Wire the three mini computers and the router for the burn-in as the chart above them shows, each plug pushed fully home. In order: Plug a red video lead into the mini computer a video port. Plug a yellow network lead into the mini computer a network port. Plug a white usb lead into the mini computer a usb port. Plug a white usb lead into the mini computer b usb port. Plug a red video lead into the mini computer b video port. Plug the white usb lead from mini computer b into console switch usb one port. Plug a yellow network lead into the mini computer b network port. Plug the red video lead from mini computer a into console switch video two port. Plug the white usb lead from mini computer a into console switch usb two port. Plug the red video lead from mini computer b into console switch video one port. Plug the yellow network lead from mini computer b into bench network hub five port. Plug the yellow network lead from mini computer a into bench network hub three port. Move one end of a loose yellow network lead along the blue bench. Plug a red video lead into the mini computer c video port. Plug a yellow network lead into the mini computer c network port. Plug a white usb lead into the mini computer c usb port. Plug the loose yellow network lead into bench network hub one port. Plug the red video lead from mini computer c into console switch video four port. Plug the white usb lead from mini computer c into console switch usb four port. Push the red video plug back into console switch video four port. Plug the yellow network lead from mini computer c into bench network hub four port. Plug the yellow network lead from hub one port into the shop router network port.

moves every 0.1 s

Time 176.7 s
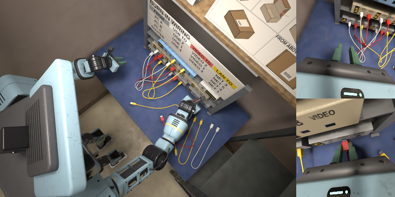C574 R573779331547579539564500423019e505727246 L461748384555570546564500423023e365748354

R506500505
R509500507
R510501508
R509502507
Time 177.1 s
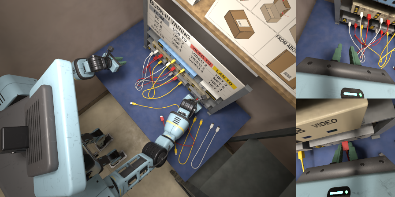C574 R575779333547579539564500423019e505724249 L461748384555570546564500423023e365748354

R509501506
hold
R509501506
hold
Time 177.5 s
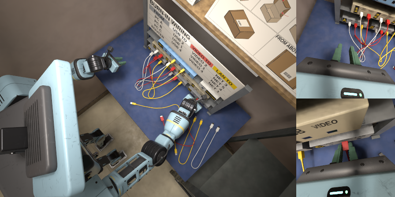C574 R575779333546580538564500424019e505722251 L461747384555570546564500423023e365748354

hold
R505501503
R500501499502500497511
R499501499
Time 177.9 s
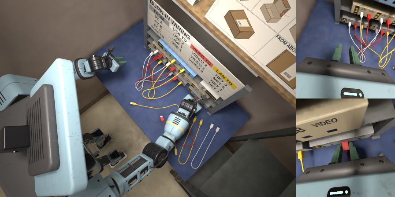C574 R575779333547579540565500424029e505725248 L462748384555570546564500423023e365748354

hold
hold
R498499499
R493494494
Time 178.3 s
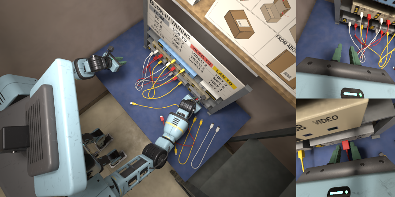C574 R574779332548578540564500424030e505726247 L461748384555570546564500423023e365748354

R485487487
R476482480
R469481475
R465483471e501517457
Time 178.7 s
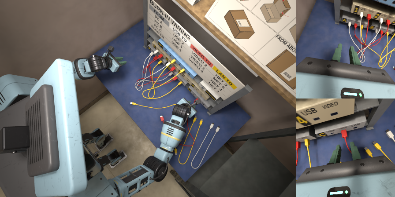C574 R563771323548578540564500423030e506734232 L461748384555570546564500423023e365748354

R462484469
R466487473
R474491479
R485494487
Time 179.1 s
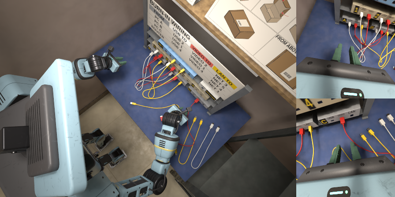C574 R550766312548578540564500423030e505740217 L461748384555570546564500423023e365748354

R494498495
hold
hold
hold
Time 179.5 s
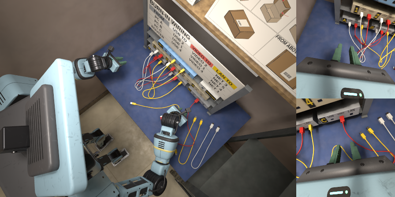C574 R550766311548578540564500423030e505740216 L461748384555570546564500423023e365748354

B506500500
B520500500
B534499500
B539499500
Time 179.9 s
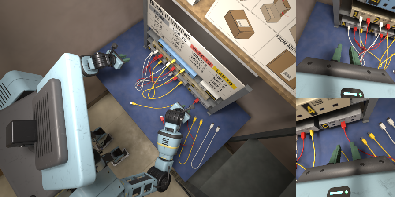C574 R557765317548578540564500423030e510740221 L468747390555570546564500423023e370748359

B532499500
B516500500
hold
hold
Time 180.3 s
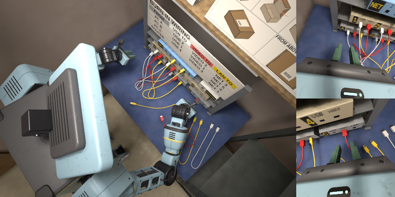C574 R562766322548578540564500423030e517740226 L474748394555570546564500423023e377748365

R499499499500500500500
hold
hold
hold
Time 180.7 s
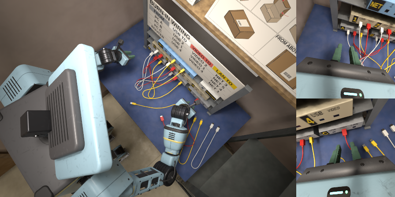C574 R562766322548578540564500423030e517740226 L474748394555570546564500423023e377748364

hold
hold
hold
R504503491499495502496
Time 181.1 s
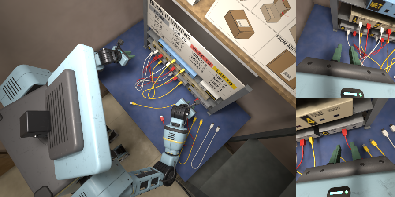C574 R562766321547579540565500424030e517740226 L473748394555570546564500423023e377748364

R509506481497489503500
R514510471496484504500
R517516465495481505500
R517523463495480505500
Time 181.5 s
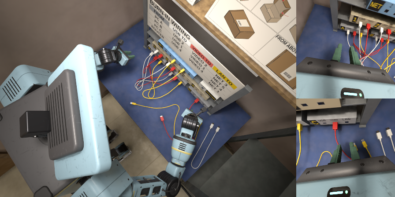C574 R568772309532584544581499442026e521736215 L473748394555570546564500423023e377748364

R515527467495483504500
R510527478497489503500
R505523489
R501514496
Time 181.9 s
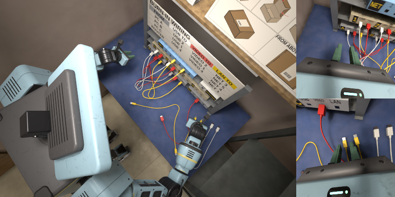C574 R572783301523587545589501454026e521734208 L473748394555570546564500423023e377748364

hold
hold
hold
R500507503497499501500
R500514506495499502500
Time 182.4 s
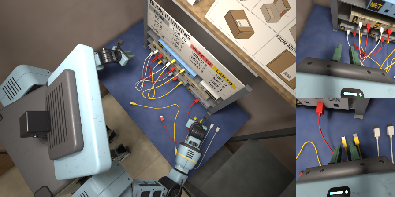C574 R572784301522587543589500454026e521735209 L473748394555570546564500423023e377748364

R500515505495500502500
R500512502497500501500
R500507500
R500504500500500500474
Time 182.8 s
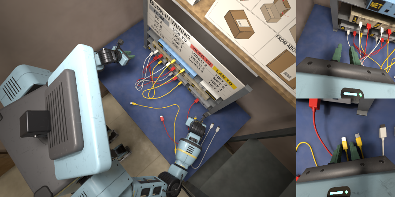C574 R572789302521590539589500454026e521735214 L473748394555570546564500423023e377748364

hold
hold
hold
R500498500
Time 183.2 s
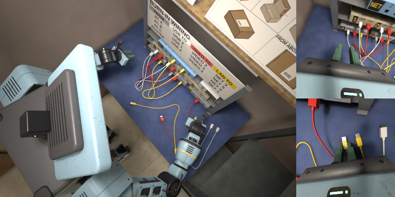C574 R572790302521590539589500454013e521735214 L473748394555570546564500423023e377748364

R500489501500501500500
R499478503501504500500
R497470509502511499500
R495471517502518498500
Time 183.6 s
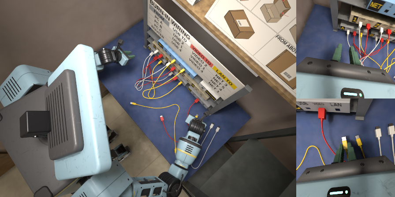C574 R571780305526589539583500444013e522734214 L473748394555570546564500423023e377748364

R497484527502523498500
R502499532502524498500
R509507528502516498500
R512508519501507498500
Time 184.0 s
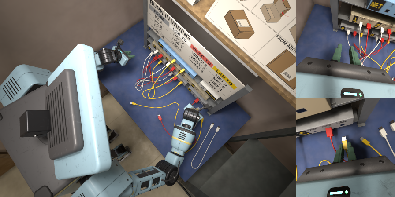C574 R573779317538587532565500424013e520737227 L473748394555570546564500423023e377748364

R509505509
hold
R500500501500500500500
hold
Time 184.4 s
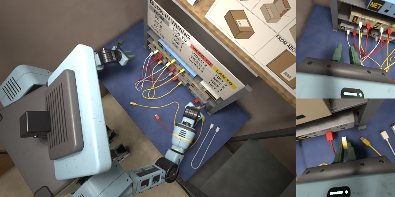C574 R574780318539587532564500423013e519736231 L473748394555570546564500423023e377748364

hold
R504500502501500501500
R509500505501500502500
R510500506
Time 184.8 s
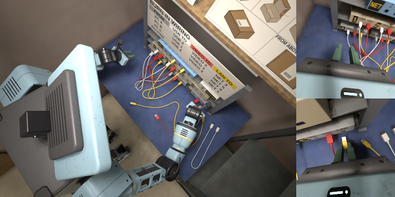C574 R577780320537587533564501423013e520735232 L473748394555570546564500423023e377748364

R508500506
R506500504
R504500503
R503500503
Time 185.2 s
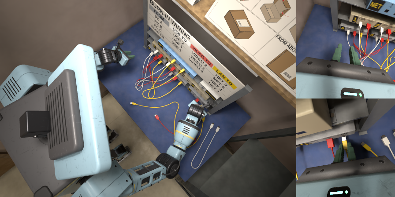C574 R579780321537587533564501423013e520734236 L473748394555570546564500423023e377748364

R504500504
R505500504
R506500504
R507500506
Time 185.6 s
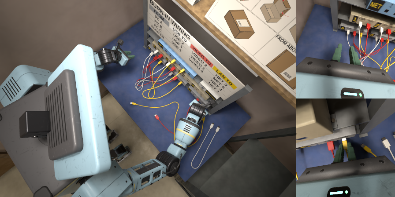C574 R581780323537587532564501423013e521733238 L473748394555570546564500423023e377748364

R508500507
R508500507
R510500508
hold
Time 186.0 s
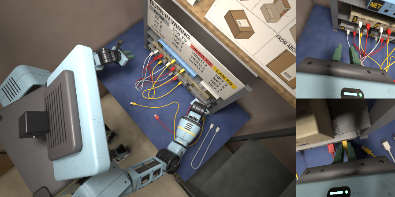C574 R582780324536588531564501423013e521731241 L473747394555570546564500423023e377748364

R507500506
hold
hold
R503500503
R500500500502500499511
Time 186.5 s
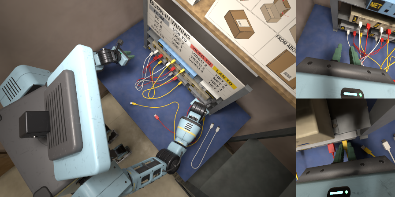C574 R582780324536588531564501423013e521731241 L473748394555570546564500423023e377748364

R499500500
hold
hold
R499499498500500499504
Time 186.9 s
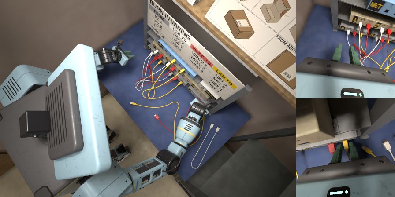C574 R582780324536587533564502424028e521732240 L473748394555570546564500423023e377748364

R497492492
R495485483500498500500
R502481469500493500500e510497463
R512484458500489500500
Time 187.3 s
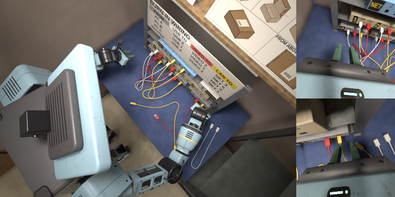C574 R582774314535587535569501428028e523732230 L473748394555570546564500423023e377748364

R523491454500487500500
R529501456500486500500
R532511460500486499500
R530518465501488499500
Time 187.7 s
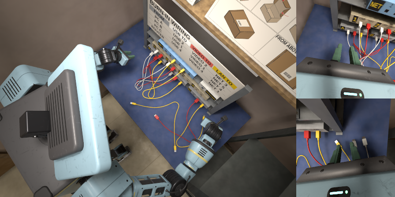C574 R594776296528587541582500443028e527728216 L473748394555570546564500423023e377748364

R522522475500492500500
R513521486
R505514495500499499500
hold
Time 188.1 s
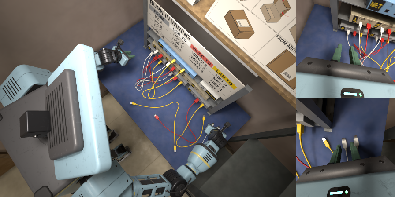C574 R599783291526587543585500448028e527728216 L473748394555570546564500423023e377748364

hold
hold
R499507503
R499513505
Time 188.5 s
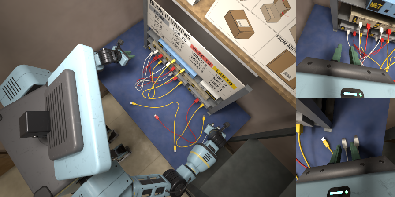C574 R599785292526587543585500448028e526729217 L473748394555570546564500423023e377748364

R499515504
R500511502500501500500
R500508501
R500504500500500500472
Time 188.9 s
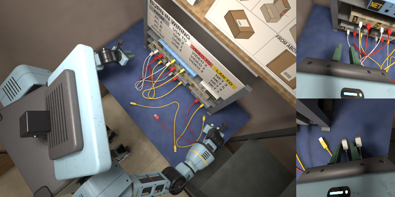C574 R599789292526587542585500447028e526730220 L473748394555570546564500423023e377748364

R500502500
hold
hold
R499498501
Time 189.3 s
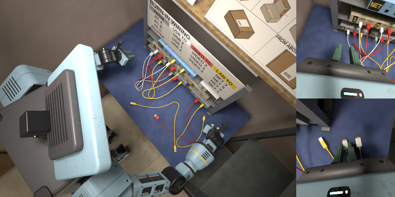C574 R599789292527587543585500447015e526730220 L473748394555570546564500423023e377748364

R496488504500501500500
R490476510500503500500
R476472520500505500500
R464476531500508500500
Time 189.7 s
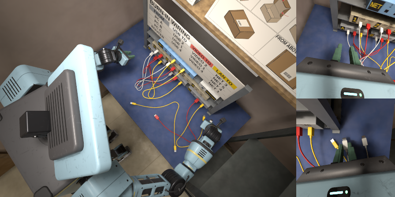C574 R591780298529586541582500442015e525730217 L473748394555570546564500423023e377748364

R457484538500509501500
R455490542500509501500
R456496543499509500500
R457499544499510500500e489510532
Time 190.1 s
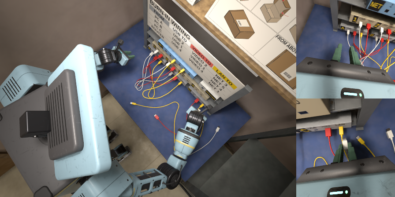C574 R572776316534587536573500431015e521735224 L473748394555570546564500423023e377748364

R460503546500510500500
R465506546500509500500
R479508540500506500500
R493508530500503500500
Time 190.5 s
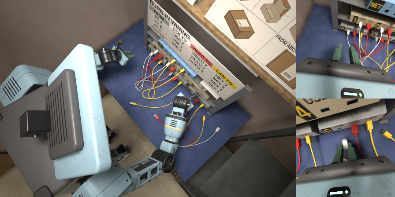C574 R560779334538587532564500424015e515738241 L473748394555570546564500423023e377748364

R500505516
hold
hold
hold
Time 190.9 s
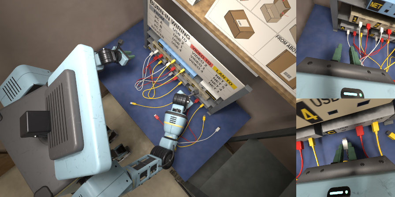C574 R560779336538587532564500423015e514737245 L473748394555570546564500423023e377748364

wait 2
R502500501
R505500501500500499500
R506500502501500499500
R506500502
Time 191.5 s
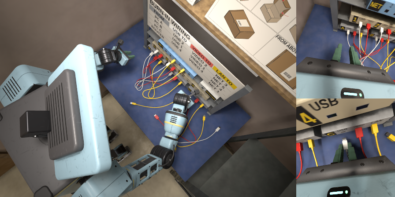C574 R562779337539586532564500423015e515736246 L473748394555570546564500423023e377748364

R506499502
R505499503
R504500503
R504500504
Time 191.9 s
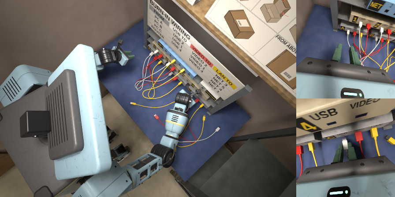C574 R564779338539586533564500423015e515735247 L473748394555570546564500423023e377748364

R504500504
R504500503
R504500502
R504500503
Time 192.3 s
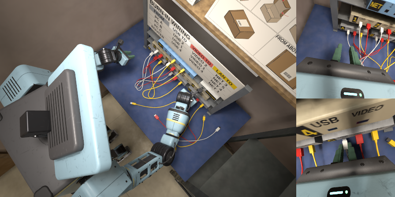C574 R566779339539586533565500424015e515734249 L473748394555570546564500423023e377748364

R505500503
R506500504
R508500505501501499500
R508500505
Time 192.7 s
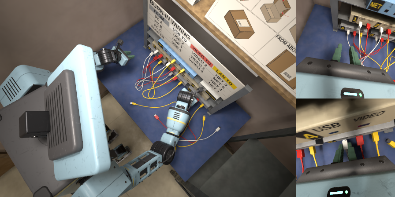C574 R566779340538587532564500423015e515733251 L473748394555570546564500423023e377748364

R501501500500500500500
R499501498500500499500
hold
R499501499500500500500
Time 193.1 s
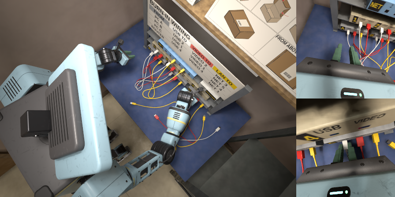C574 R567779341539586533564500423015e515733251 L474748394555570546564500423023e377748364

hold
hold
R502500500
R505500501500501500500
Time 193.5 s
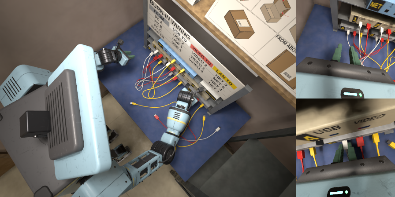C574 R567779341538586533564501423015e515733251 L473748394555570546564500423023e377748364

hold
hold
R505500501500500499500
hold
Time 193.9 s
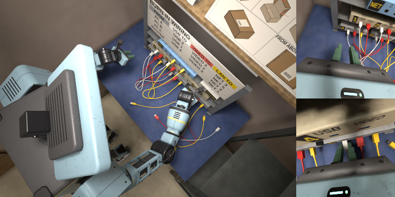C574 R567779341538587533564501423015e515732252 L473748394555570546564500423023e377748364

hold
R502501499
R500501497500501499511
R499500497500501499500
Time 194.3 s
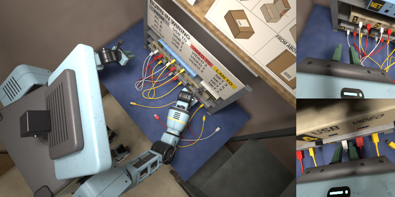C574 R567779340539586532564500423026e515733251 L474748394555570546564500423023e377748364

hold
hold
R499499499500500500504
R494493495
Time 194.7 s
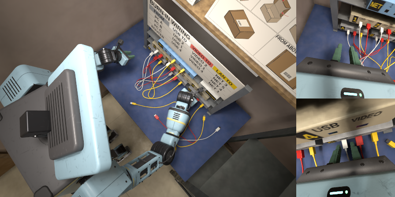C574 R566779340539586533564500423030e515733250 L473748394555570546564500423023e377748364

R487486489
R479479483
R474475479
R476479481
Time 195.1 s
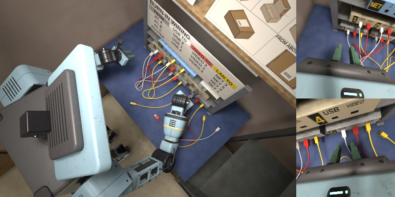C574 R557769332539586533564500423030e516737241 L473748394555570546564500423023e377748364

R482485486
R491493493
R497498497
hold
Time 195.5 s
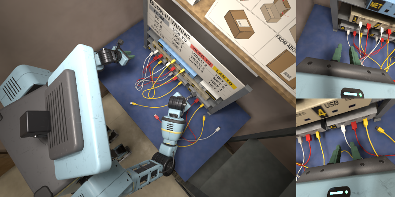C574 R554767329539586533564500423030e516739237 L473748394555570546564500423023e377748364

hold
hold
Le506508488
Le513515476
Le516517471
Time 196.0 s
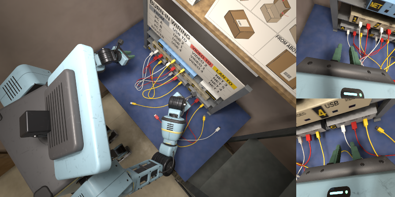C574 R554767329539586533564500423030e516738237 L473748394555570545564500423023e379751359

Le518516470
Le519514469
Le520512469
Le521509469
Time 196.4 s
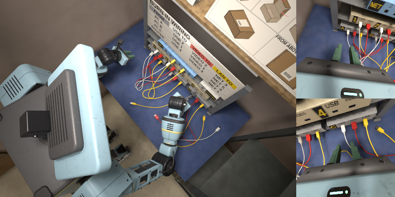C574 R554767329539586533564500423030e516739237 L474748394555570545564500423023e387757347

Le522507469
L499500500e522505471
L499501500e515503481
Le506501493
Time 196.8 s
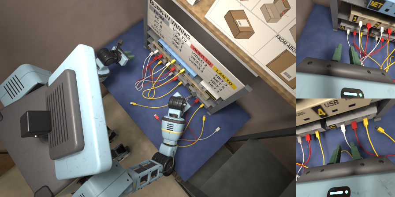C574 R554767329539586533564500423030e516739237 L473748394555570545564500423023e395760335

hold
hold
hold
R500500500e506494498
Re514486494
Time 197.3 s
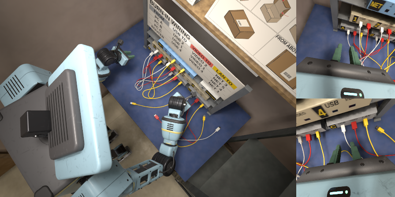C574 R554767329539586533564500423030e517738237 L473748394555570546564500423023e396760335

R501499500e519480493
R501500500e520478493
Re519477494
Re517477495
